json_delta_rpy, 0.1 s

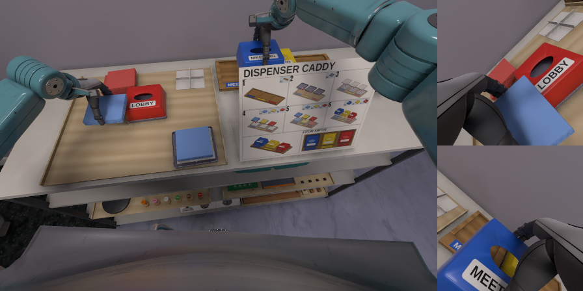R 710 -116 206, 0 0 -100, 99 12 0, 96, tips 15 -23 117, 22 115 119, 4 115 121. L 520 395 116, -3 0 -100, -98 -18 3, 96, tips 16 17 120, 21 -109 123, 4 -108 124. Base. Camera 122 3 566, 51 2 -86, 4 -100 0

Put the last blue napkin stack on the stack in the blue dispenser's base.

{"left": {"position": {"x": -6.2, "y": -22.8, "z": -0.5}}}
